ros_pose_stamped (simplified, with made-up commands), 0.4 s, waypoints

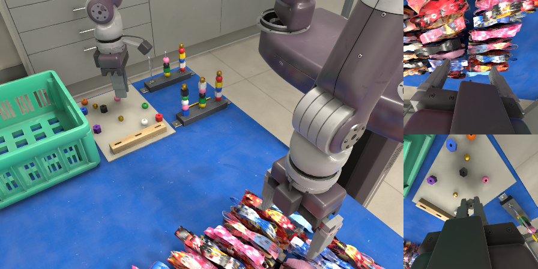R 435 -378 71, -1 3 -100, -57 -82 -2, 17. L 372 179 107, 0 0 -100, 0 -100 0, 94. Base. Camera 650 329 566, -41 -61 -68, -83 56 0
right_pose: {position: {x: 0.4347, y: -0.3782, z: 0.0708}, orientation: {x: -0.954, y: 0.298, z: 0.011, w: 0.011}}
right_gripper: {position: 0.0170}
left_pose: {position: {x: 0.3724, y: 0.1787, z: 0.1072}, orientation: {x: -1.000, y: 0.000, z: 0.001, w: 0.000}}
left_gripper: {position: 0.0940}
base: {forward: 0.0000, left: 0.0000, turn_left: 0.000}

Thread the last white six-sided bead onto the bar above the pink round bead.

right_pose: {position: {x: 0.3505, y: -0.4103, z: 0.1203}, orientation: {x: -0.964, y: 0.263, z: 0.038, w: 0.025}}
right_gripper: {position: 0.0002}
left_pose: {position: {x: 0.3725, y: 0.1787, z: 0.1072}, orientation: {x: -1.000, y: 0.000, z: 0.000, w: 0.000}}
